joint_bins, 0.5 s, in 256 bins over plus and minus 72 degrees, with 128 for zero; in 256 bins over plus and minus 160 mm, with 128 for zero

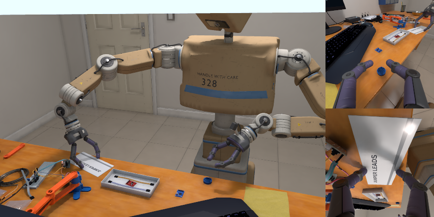R joints 95 51 -131 44 -49 52 -65, 454 -499 16, 13 41 -90, -96 29 0, 69, tips 0 -38 146, 0 47 146. L joints 42 37 -78 125 3 -46 141, 409 20 86, 64 -64 -42, -71 -71 0, 30, tips 0 23 146, 0 -23 147. Torso joints 399. Camera 1277 152 672, -86 -32 -40, -34 94 -4

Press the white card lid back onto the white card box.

131 129 128 130 126 127 127 107 128 136 127 128 114 127 128 128 128 128 128 128 128 61 128 128 128 128 128 128 128
